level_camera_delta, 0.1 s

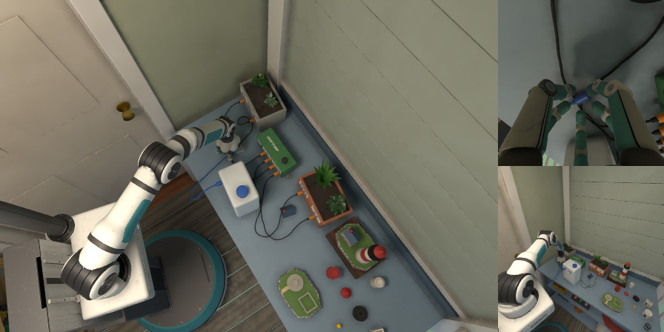R -144 1440 567, 0 100 0, 64 0 -77, 38, tips 0 -27 147, 26 -8 146, 16 22 147, -16 22 146, -25 -8 147. Base. Camera 1474, -4 95 32, 100 4 0

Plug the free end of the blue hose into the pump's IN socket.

R500511500500500500499i500500500m500499500r500500500l500500500 B500500500
